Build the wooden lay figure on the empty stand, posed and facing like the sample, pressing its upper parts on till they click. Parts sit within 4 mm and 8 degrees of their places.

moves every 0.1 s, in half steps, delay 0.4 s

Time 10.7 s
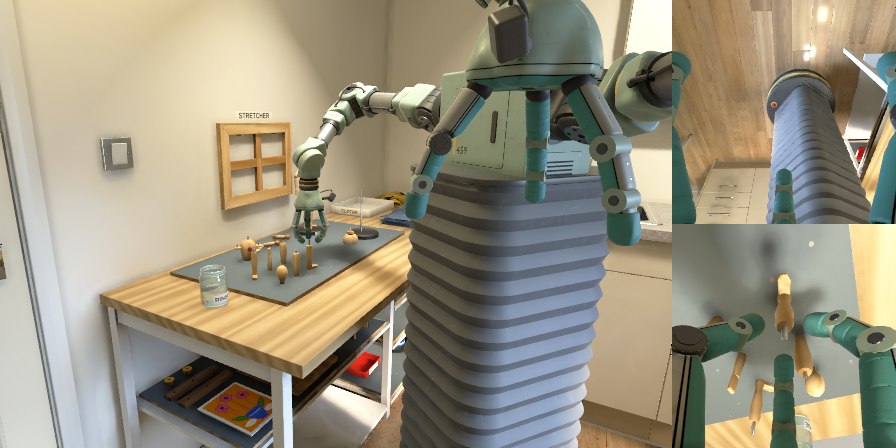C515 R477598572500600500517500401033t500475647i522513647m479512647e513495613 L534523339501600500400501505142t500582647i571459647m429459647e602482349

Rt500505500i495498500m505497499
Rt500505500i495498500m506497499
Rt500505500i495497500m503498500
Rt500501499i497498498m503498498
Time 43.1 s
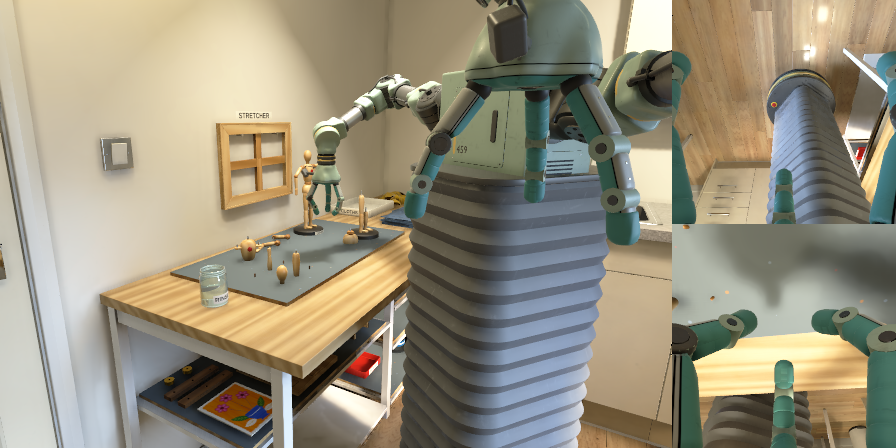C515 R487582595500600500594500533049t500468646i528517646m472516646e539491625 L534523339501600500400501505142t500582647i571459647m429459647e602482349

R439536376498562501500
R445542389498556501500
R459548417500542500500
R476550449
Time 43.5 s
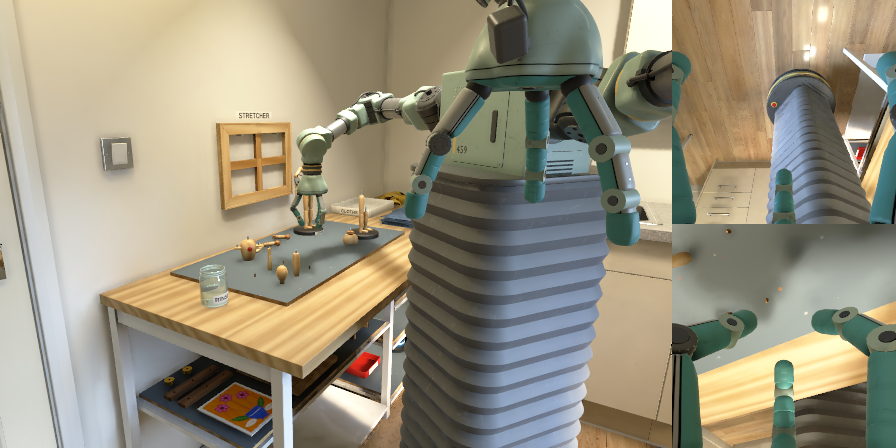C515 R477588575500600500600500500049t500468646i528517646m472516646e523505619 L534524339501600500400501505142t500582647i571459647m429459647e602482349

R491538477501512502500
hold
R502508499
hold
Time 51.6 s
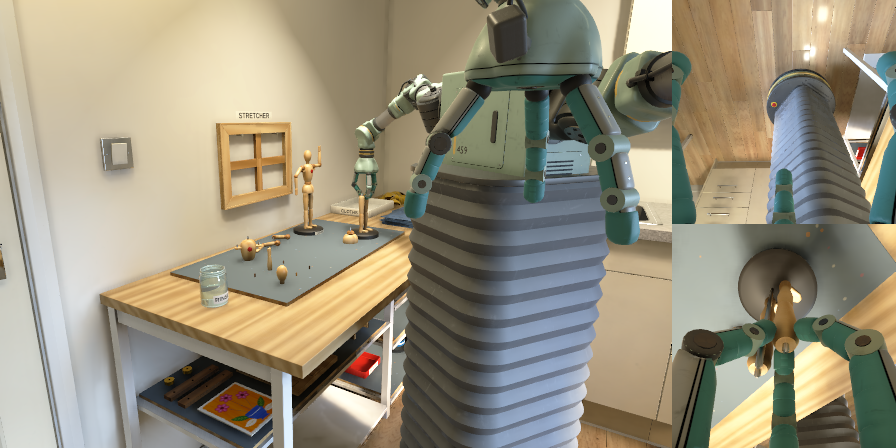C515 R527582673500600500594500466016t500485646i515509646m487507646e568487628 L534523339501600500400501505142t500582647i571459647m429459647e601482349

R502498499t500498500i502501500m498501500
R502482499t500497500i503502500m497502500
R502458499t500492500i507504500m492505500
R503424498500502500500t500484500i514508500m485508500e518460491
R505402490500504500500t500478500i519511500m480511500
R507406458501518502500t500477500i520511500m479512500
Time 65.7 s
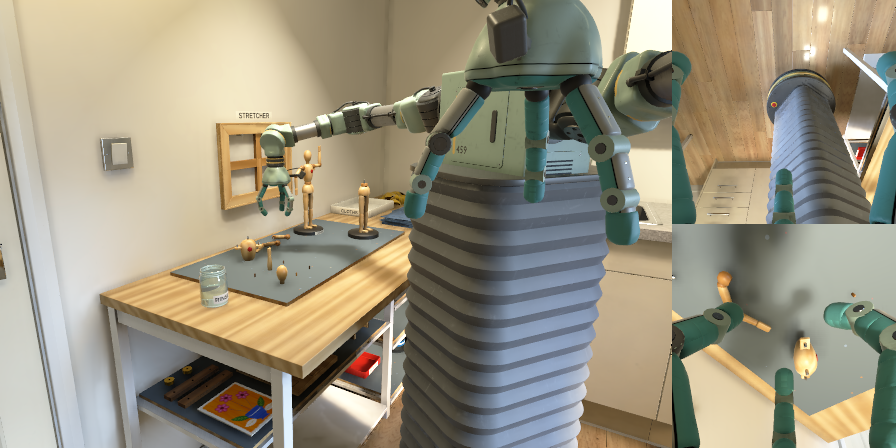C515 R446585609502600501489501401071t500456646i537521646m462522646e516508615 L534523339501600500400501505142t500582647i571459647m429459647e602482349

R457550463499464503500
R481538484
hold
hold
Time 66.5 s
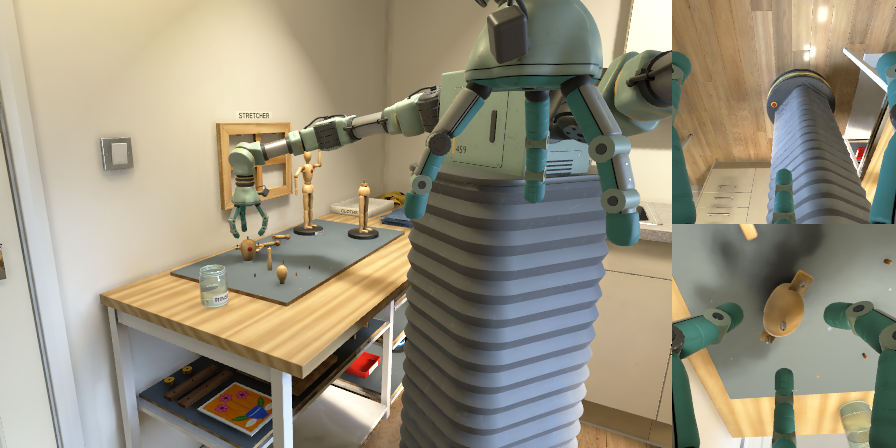C515 R425598593500600500542500409071t500456646i537521646m462522646e494520594 L534523339501600500400501505142t500582647i571459647m429459647e602482349

hold
R504494500
hold
hold
R502496499
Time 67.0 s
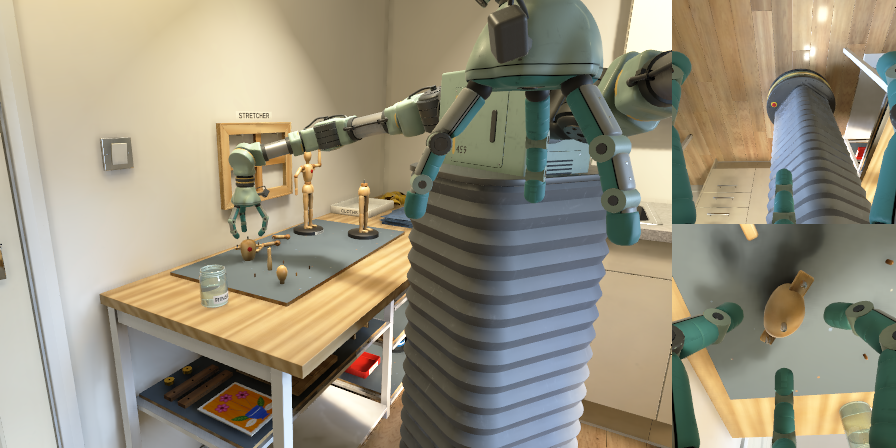C515 R425598593500600500542500409071t500456646i537521646m462522646e494520594 L534524339501600500400501505142t500582647i571459647m429459647e602482349

hold
hold
hold
R503508501500498500500t500504500i497498500m503498500
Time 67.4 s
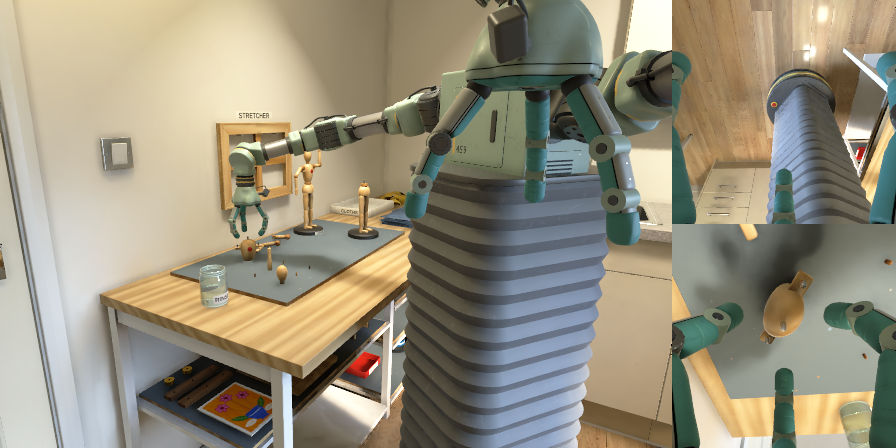C515 R426597593500600500542500409071t500456646i537521646m462522646e494520594 L534523339501600500400501505142t500582647i571459647m429459647e602482349

R504522502502498499500t500505500i496498500m504497500
R504538502t500505500
R503548501t500505500i496498500m504498500
R504546500t500505500i496498500m504498500
R504536500t500505500i496498500m504498500
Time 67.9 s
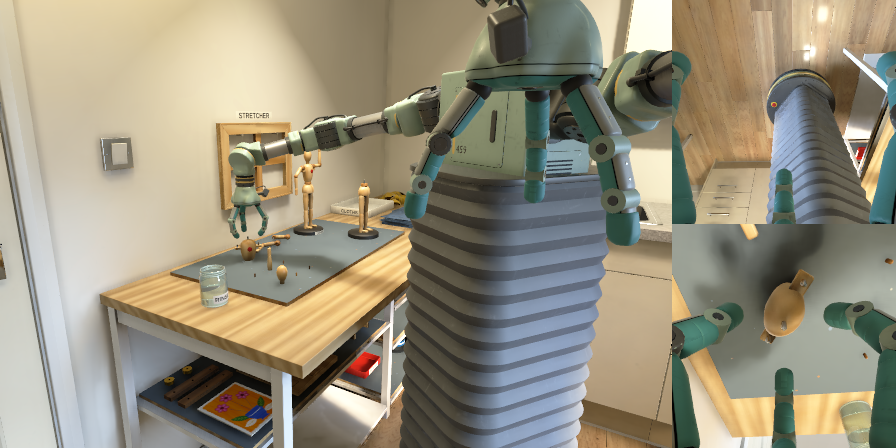C515 R425598593500600500542500409070t500457646i537521646m463522646e494520594 L534524339501600500400501505142t500582647i571459647m429459647e602482349

R504522500t500505500i496498500m504498500
Rt500505500i496498500m504498500
Rt500505500i496498500m504498500
Rt500505500i496498500m504498500
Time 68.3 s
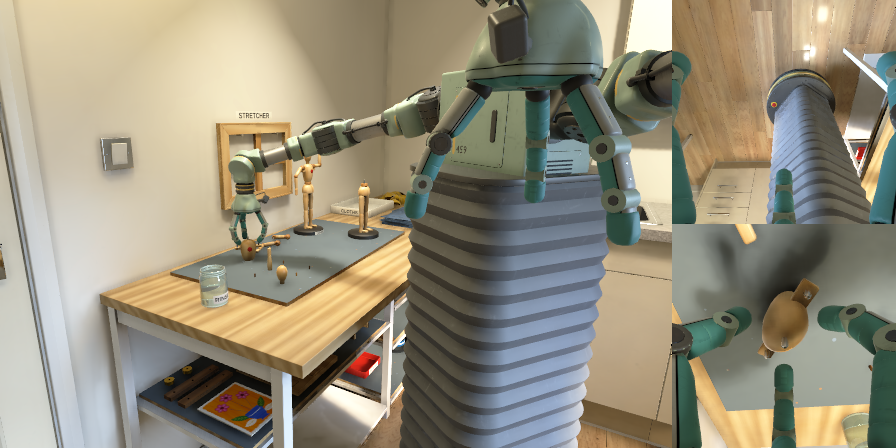C515 R425605593500600500542500409056t500465647i532518646m468518647e493524590 L534524339501600500400501505142t500582647i571459647m429459647e602482349

Rt500505500i497498500m504497500
Rt500505500i497498500m504497500
Rt500505500i497498500m504497500
R502494499t500504498i495497498m506497498
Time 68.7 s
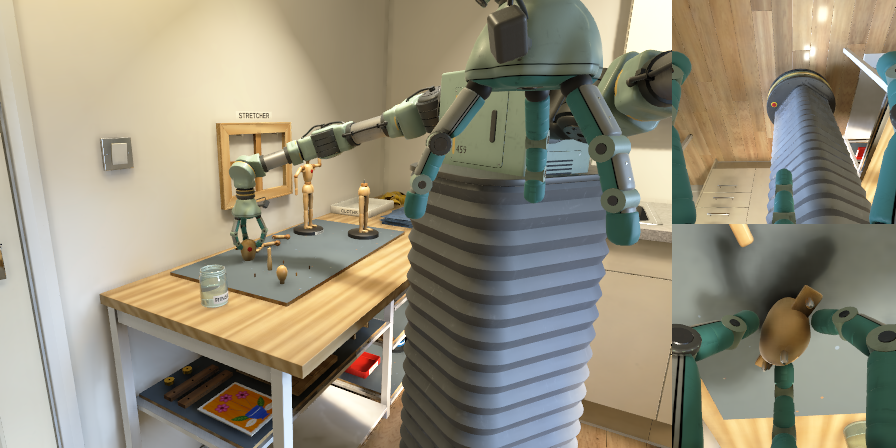C515 R426607593500600500542500409045t500471646i527516646m473516646e492525590 L534523339501600500400501505142t500582647i571459647m429459647e602482349

R502476499t500514494i482489492m518490491
R505454501500498500500t500523488i471483483m529483482
R520426514500496500500t500525487i468482481m532482480
R543408528500494500500m531482481
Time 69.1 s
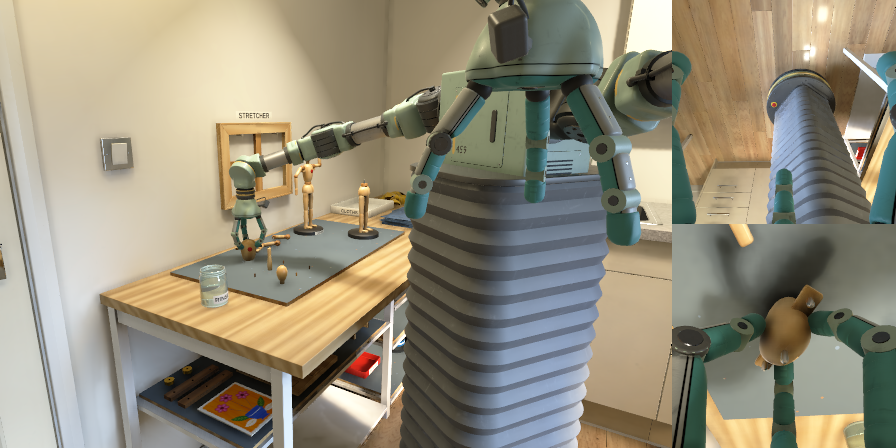C515 R425607593500600500542500409039t500475647i525515647m475514647e492525590 L534523339501600500400501505142t500582647i571459647m429459647e602482349

R571408548500490500500i469482481
R593418565500486500500
R609428577498482501500
R614434581497482499500
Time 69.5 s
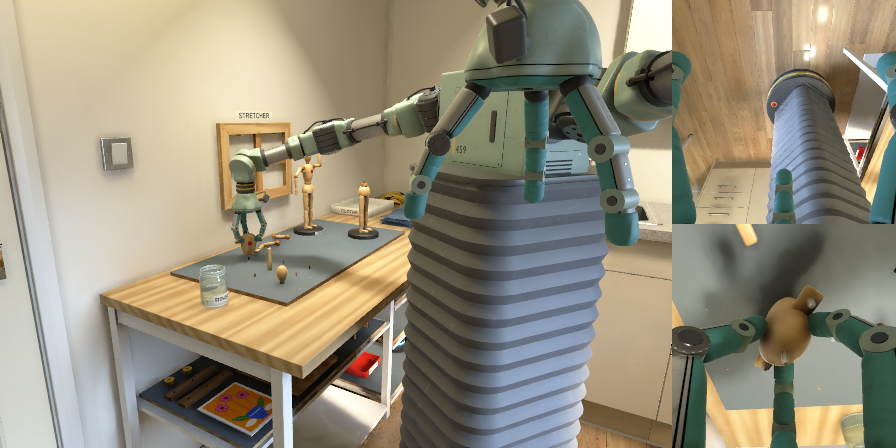C515 R427599594500600501544500410035t500477646i524514646m477513646e495520595 L534524339501600500400501505142t500582647i571459647m429459647e602482349

R618434583499482498500
R618436583499482498500
R618436583500482500500
R618436583500480500500
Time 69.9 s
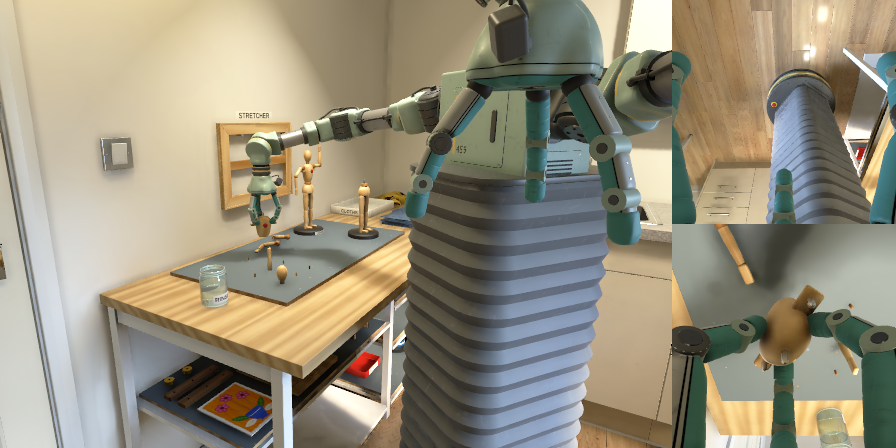C515 R439589604500600501550501413035t500477646i524514646m477513646e506513607 L534523339501600500400501504142t500582647i571459647m429459647e602482349

R618434583500480500500
R618434583500480500500e608454535
R618436583499482498500m531484481
R618436583499482498500
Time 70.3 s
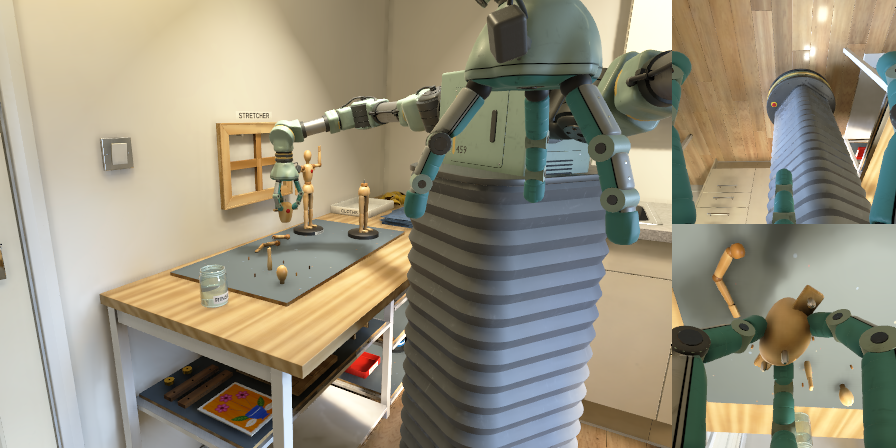C515 R458578618500600500559500419035t500477646i524514646m477513646e527502622 L534523339501600500400501505142t500582647i571459647m429459647e602482349

R618438583499482498500
R618436583500482500500
R618436583500482500500
R618436583500482500500e594456497
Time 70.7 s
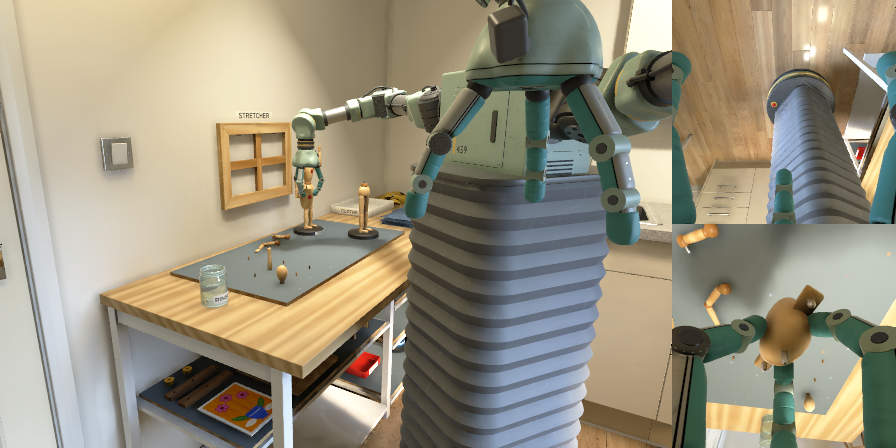C515 R473570630500600500566500425035t500477646i524514646m477513646e540496626 L534523339501600500400501505142t500582647i571459647m429459647e602482349

R618436583500482500500e589460493
R616436584500480500500e583464490
R616436584500480500500
R616436584500480500500
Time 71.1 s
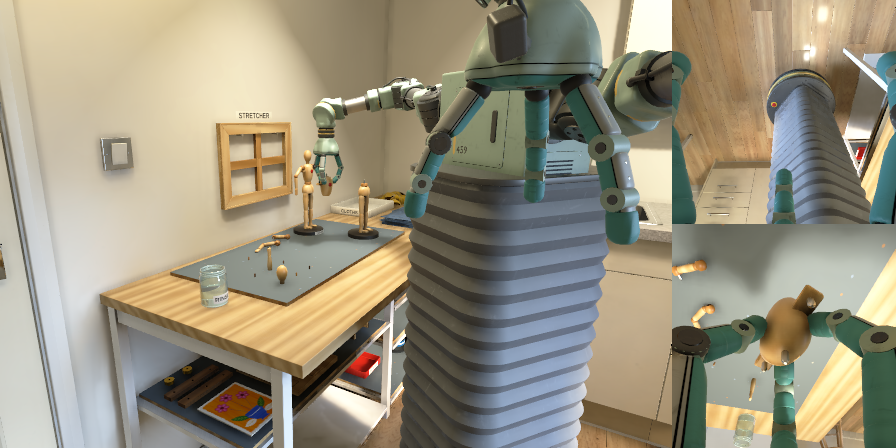C515 R491561643500600500573500431035t500477646i524514646m477513646e556488628 L534523339501600500400501505142t500582647i571459647m429459647e602482349

R615444582500482500500
R609458577500484500500
R584488559502488499500
R555514537502492499500
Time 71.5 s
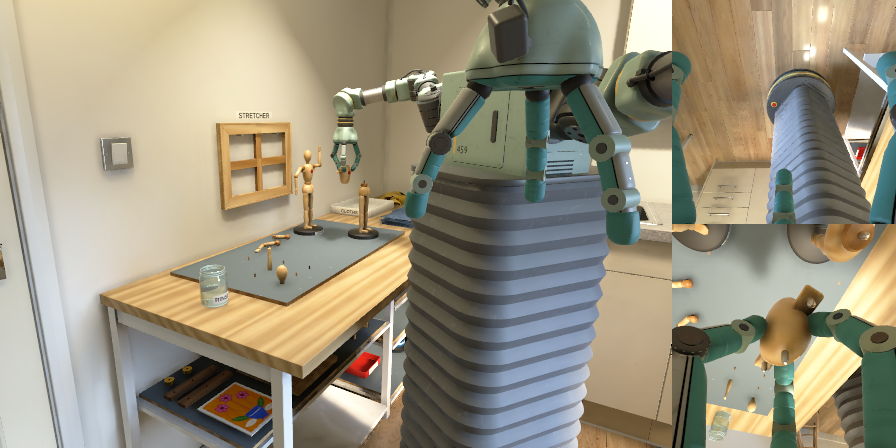C515 R510551658500600500580500440035t500477646i524514646m477513646e572481627 L534523339501600500400501505142t500582647i571459647m429459647e601482349

R527522518
hold
hold
hold
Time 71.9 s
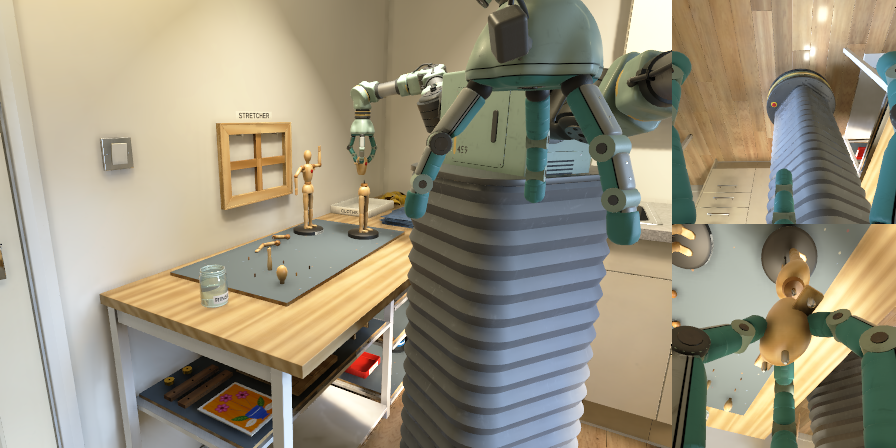C515 R524547668500600500584500446035t500477646i524514646m477513646e578478625 L534523339501600500400501504142t500582647i571459647m429459647e601482349

hold
hold
R503506498500498500500t500531482i461478471m538479473e502514503
R502514499502498499500t500532480i460477468m539478470e502516503
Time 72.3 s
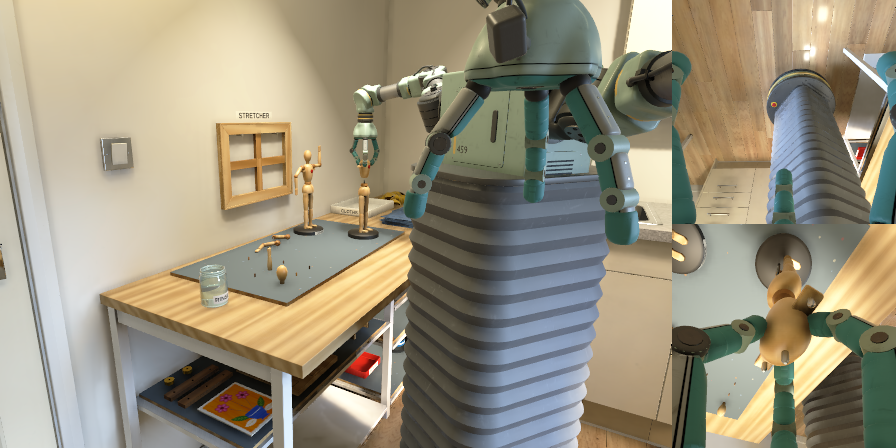C515 R525550669500600500585500447035t500477646i524514646m477513646e579479626 L534523339501600500400501505142t500582647i571459647m429459647e601482349

R501520497502496499500m540478470
R502524499i460476468
R502524499
R502526499
R502526499
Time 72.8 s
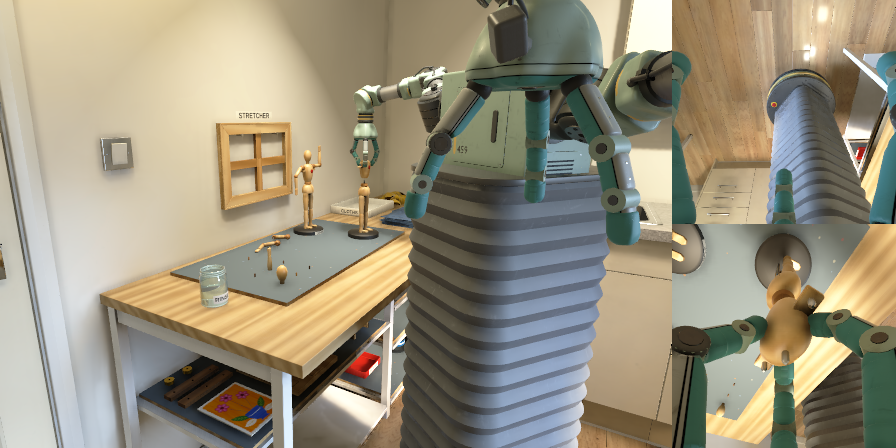C515 R525551669500600501585500447035t500478645i524514646m477513645e579481626 L534523339501600500400501505142t500582647i571459647m429459647e601482349

R503526498
R504526500
R503532501
R501532502t500531481i460476470m539477469
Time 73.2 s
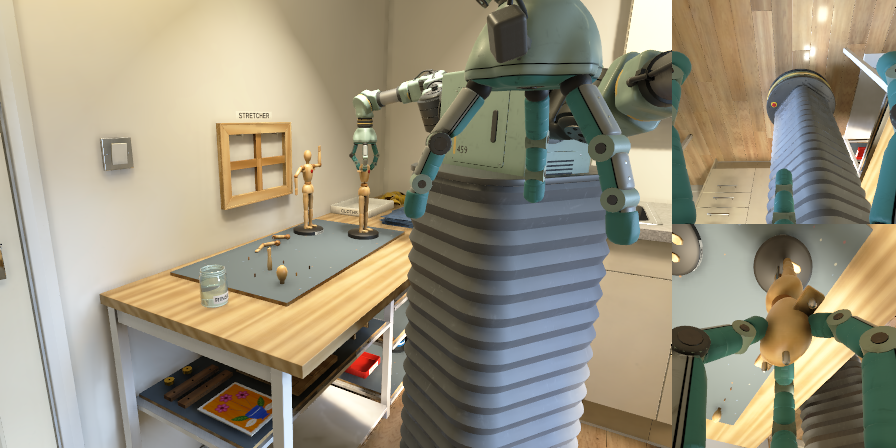C515 R525555669501600501585500448035t500478645i524514646m477513645e579483626 L534523339501600500400501505142t500582647i571459647m429459647e601482349

R503528501
R503518501
R503508501
R501500502
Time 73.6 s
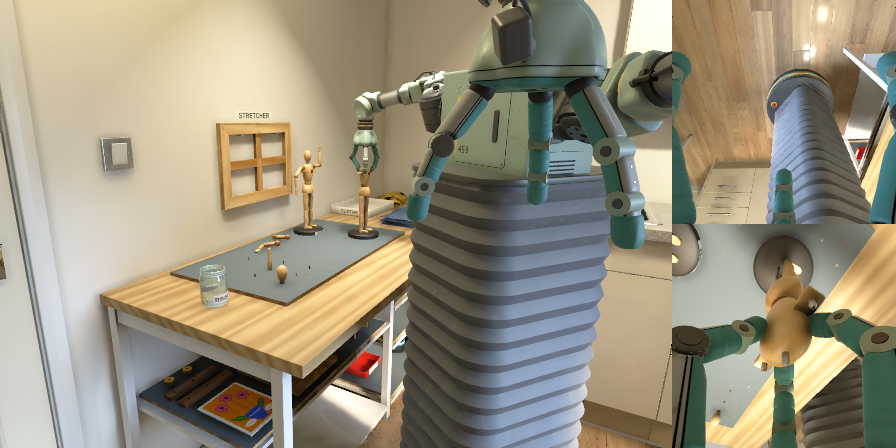C515 R525556669500600502585501448035t500477645i524514645m478512645e579484627 L535524338501600500400501504142t500582647i571459647m429459647e601482349

R503492501
R503490501
R503490501500500500500
hold
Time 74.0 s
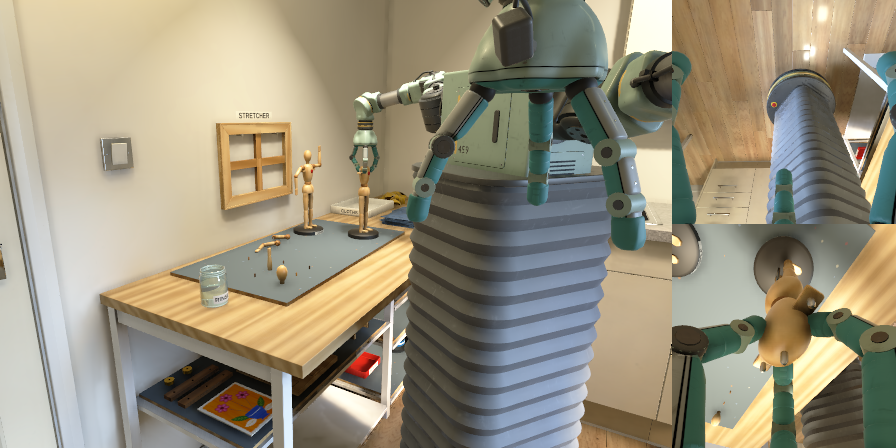C515 R525556669500600502585501448035t500477645i524513645m478512644e579484627 L535524339501600500400501504142t500582647i571459647m429459647e601482349

hold
hold
R504494500t500518492i477487488m523487488
Rt500501500i499500500m501500500
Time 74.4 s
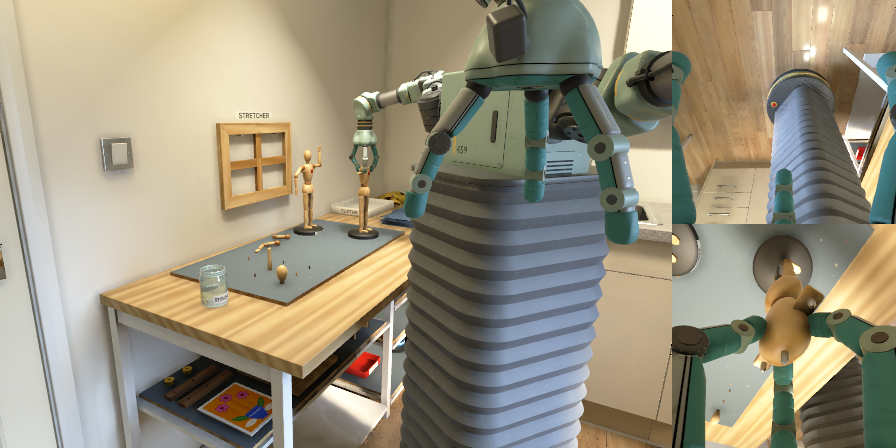C515 R525556669501600501586500448035t500477645i524514645m477512645e579483626 L534523339501600500400501505142t500582647i571459647m429459647e601482349

Rt500499500i501501500m499500500
R504494500t500498500i502501500m498501500
R502480499t500497499i502501499m498501499
R502460499t500491500i506503500m494504500
R502434499t500490501m494504501
R503416498i504502501e498460489
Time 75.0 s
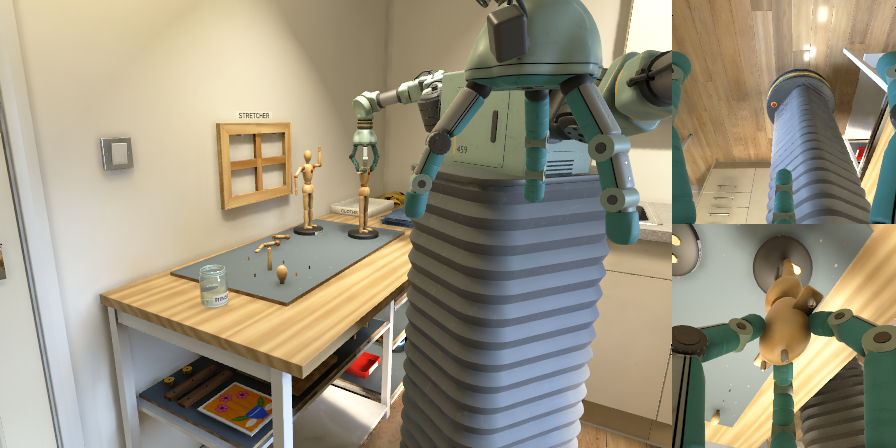C515 R525555669501600502586500448040t500474646i526515646m475514646e579483626 L534523339501600500400501505142t500582647i571459647m429459647e601482349

R505416497i502501501
R505430497m499501500
R505454497
hold
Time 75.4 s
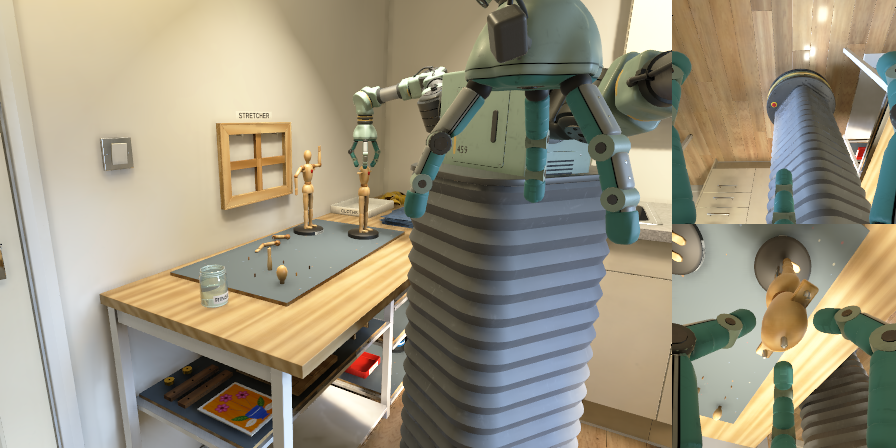C515 R525550669501600502585500448054t500465646i530517646m470517646e579480626 L534523339501600500400501505142t500582647i571459647m429459647e601482349

hold
hold
hold
hold
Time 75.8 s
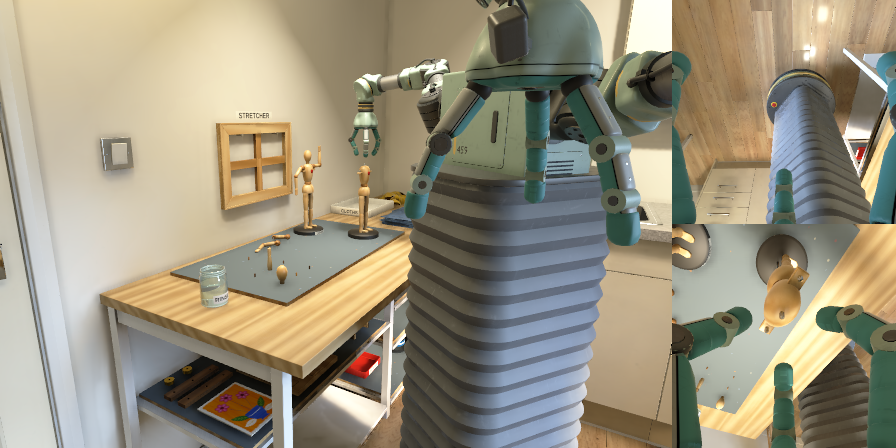C515 R525540669501600502586500448057t500463646i532518647m468518646e579475624 L534524339501600500400501505142t500582647i571459647m429459647e601482349

B495496502
B487489506
B477480511
B468472515
B460465518
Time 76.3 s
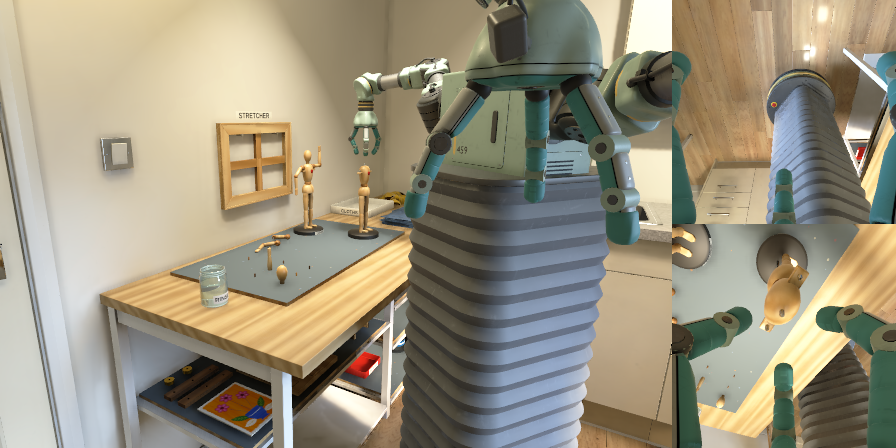C515 R525539669501600502586500448057t500463646i532518647m468518646e579474624 L534523339501600500400501505142t500582647i571459647m429459647e601482349

B454460520
B450457522
R497498499 B449456523
B450456524
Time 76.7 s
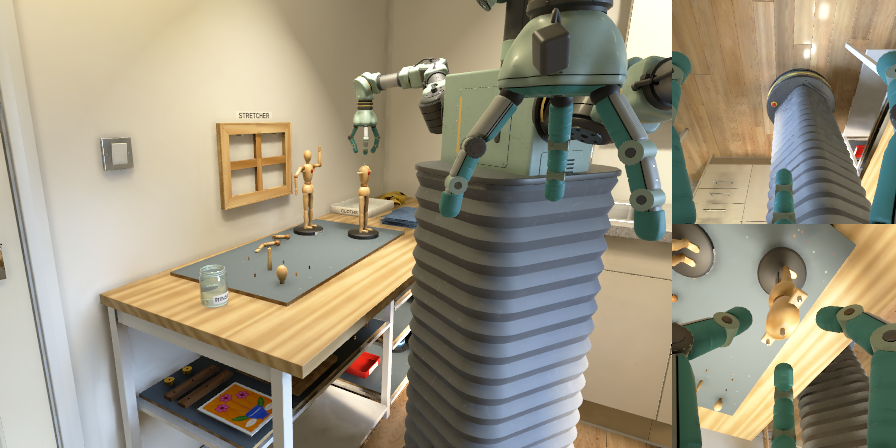C515 R526538680501600502588500452057t500463646i532518647m468518646e581474638 L548524351501600500400501500142t500582647i571459647m429459647e616482364

B453458522
B457462520
B463468517
B470474514
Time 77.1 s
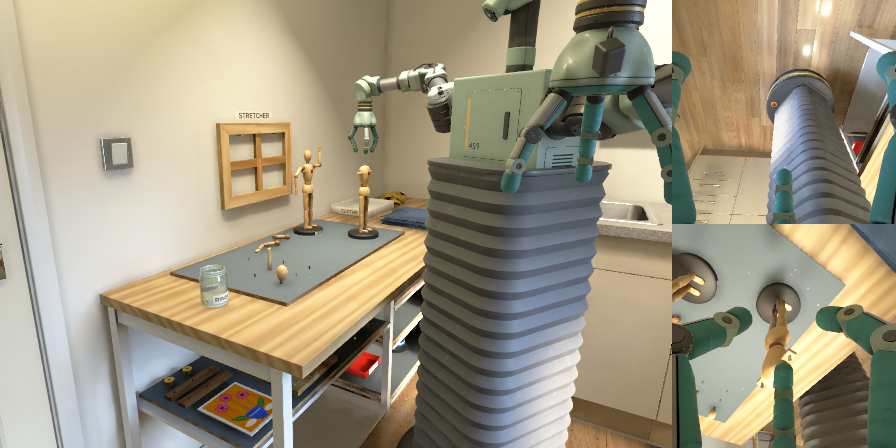C515 R526539701501600501591500458057t500463646i532518647m468518646e583474662 L570523375501600500400501494142t500582647i571459647m429459647e635482391

B479482509
B489491505
hold
hold
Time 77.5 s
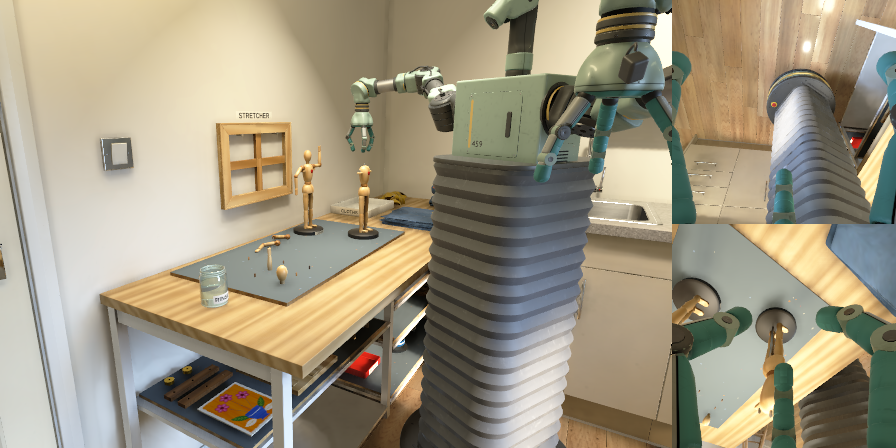C515 R524540717501600501593500462057t500463646i532518647m468518646e584474680 L585523393501600499401500489142t500582647i571459647m429459647e649482412

hold
hold
hold
hold
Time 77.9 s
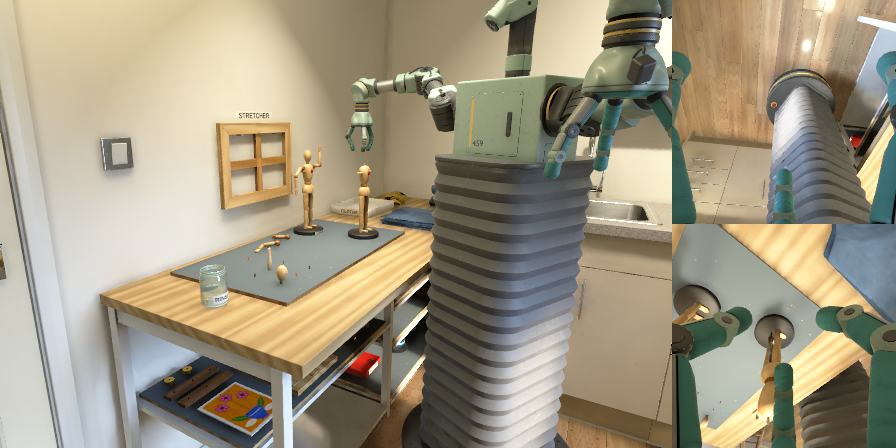C515 R524539719501600502593500463057t500463646i532518647m468518646e584474683 L588524395501600500401501488142t500582647i571459647m429459647e652482416

hold
hold
hold
hold
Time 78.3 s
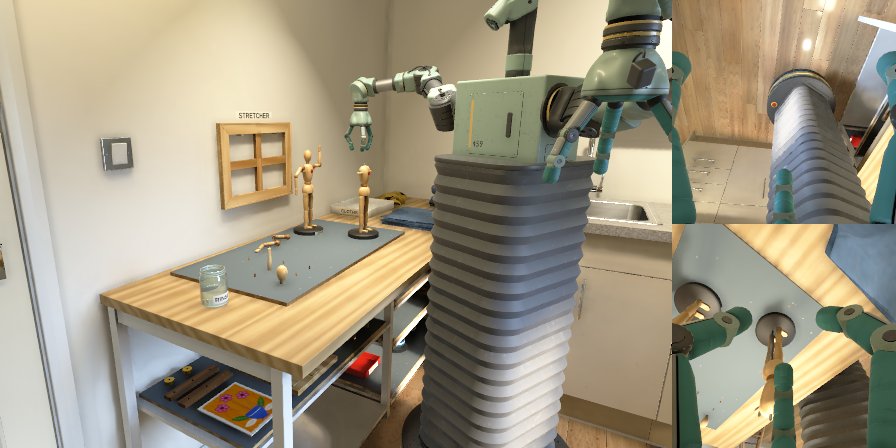C515 R524539719501600502593500463057t500463646i532518647m468518646e584474683 L587523395501600500401501488142t500582647i571459647m429459647e652482415

hold
hold
hold
R493506485500506500500t500501500i499499500m501500500
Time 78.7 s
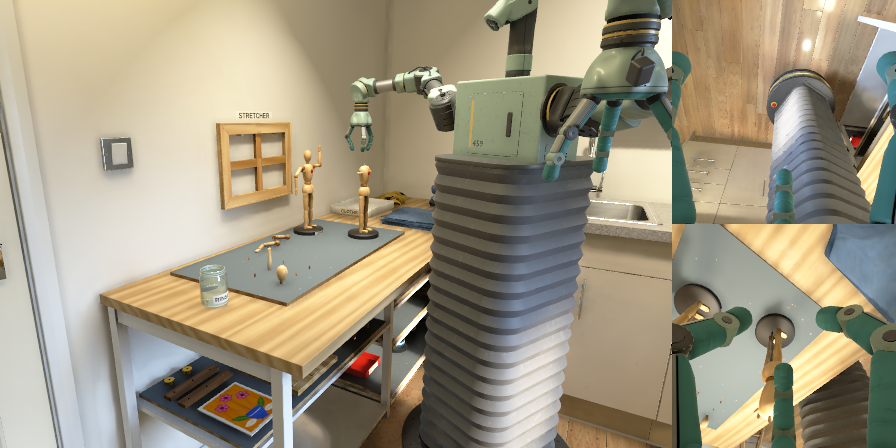C515 R523539718501600502593500463057t500463646i532518647m468518646e584474683 L587524395501600500401501488142t500582647i571459647m429459647e652482415

R482514466500512500500t500504499i494497499m506497499
R462526437501520502500t500501500i499500500m501500500
R448536414501528502500
R440544396501534502500
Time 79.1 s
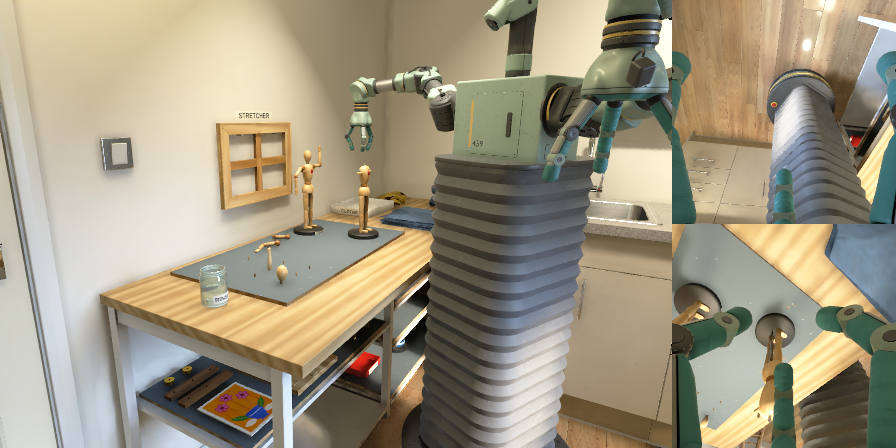C515 R523539719501600502593500463057t500463646i532518647m468518646e584474683 L587523395501600500401501488142t500582647i571459647m429459647e652482415

R435550388502538503500e468534510
R432552382502538503500t500499500e460542510 L503498501
R430552381502540503500
R430552381502540503500
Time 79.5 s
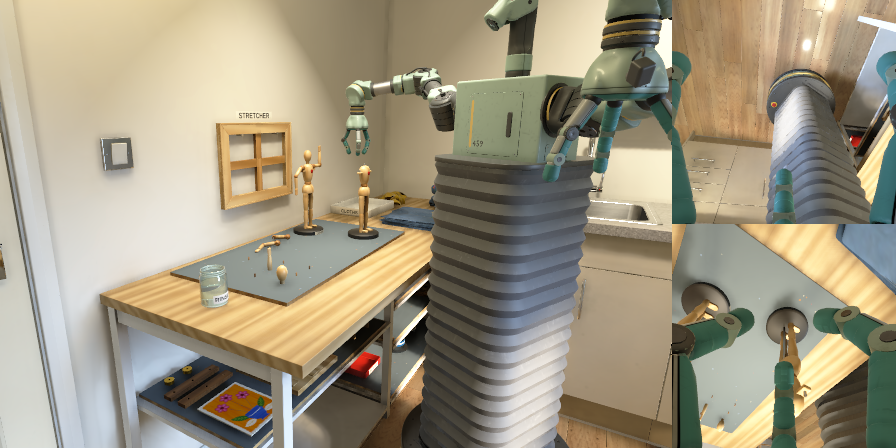C515 R517544707501600502587501451054t500465646i530518647m470518646e582476684 L587524395501600500401501488142t500582647i571459647m429459647e652482415

R430552381499542503500
R430552381499542503500
R428552380499540503500
R429552379502540503500
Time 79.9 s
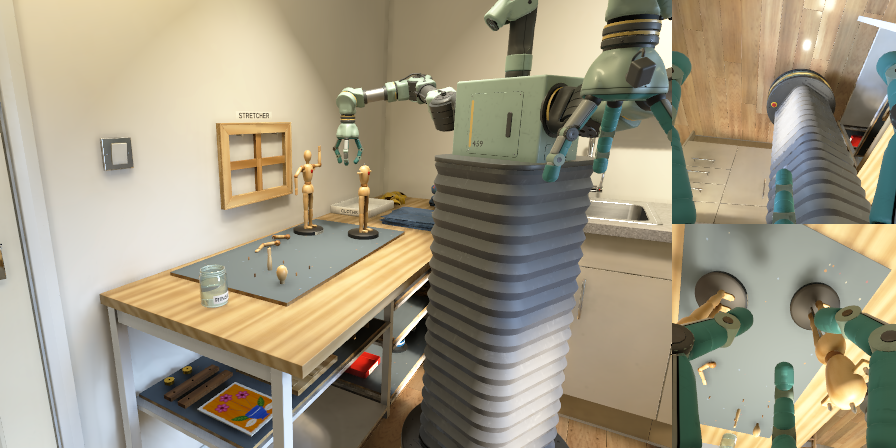C515 R507551692500600503577502437055t500464646i530518647m469518646e578480685 L587523395501600500401501488142t500582647i571459647m429459647e652482415

R430552381502540503500e398552482
R430552381502542503500
R430552381501542502500
R429552382501542502500
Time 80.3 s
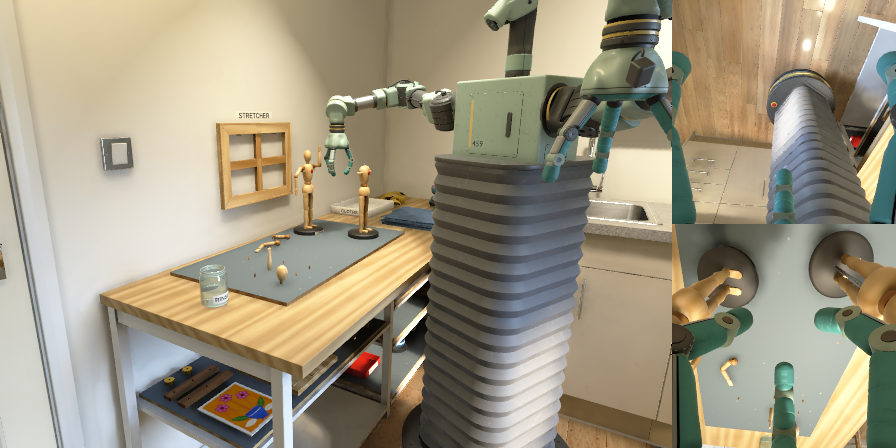C515 R497560673500600504562503422055t500464646i530518647m469518646e567486684 L587524395501600500401501488142t500582647i571459647m429459647e652482415

R429556382501540502500
R425562391502542503500
R420572406500542504500
R415586437500542504500
